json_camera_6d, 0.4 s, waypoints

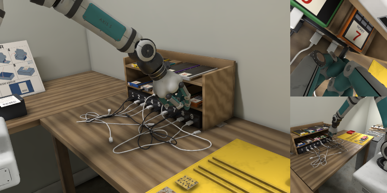R 131 33 972, 56 69 46, 38 28 -88, 1, tips 0 -1 137, -21 7 90, 4 9 148, 13 3 114, 9 -7 115. Base. Camera 459, -7 -94 -34
{"arm": {"position": [0.131, 0.033, 0.972], "rotation": [0.736, -0.670, 0.098, 0.376, 0.284, -0.882], "gripper": 0.001, "thumb": [0.000, -0.001, 0.137], "index": [-0.021, 0.007, 0.090], "middle": [0.004, 0.009, 0.148], "ring": [0.013, 0.003, 0.114], "little": [0.009, -0.007, 0.115]}, "base": [0.000, 0.000, 0.000]}

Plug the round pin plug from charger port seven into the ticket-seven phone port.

{"arm": {"position": [0.134, 0.034, 0.974], "rotation": [0.736, -0.669, 0.098, 0.376, 0.284, -0.882], "gripper": 0.000, "thumb": [0.000, -0.001, 0.135], "index": [-0.020, 0.006, 0.093], "middle": [0.005, 0.005, 0.146], "ring": [0.010, -0.012, 0.100], "little": [0.016, 0.005, 0.100]}, "base": [0.000, 0.000, 0.000]}
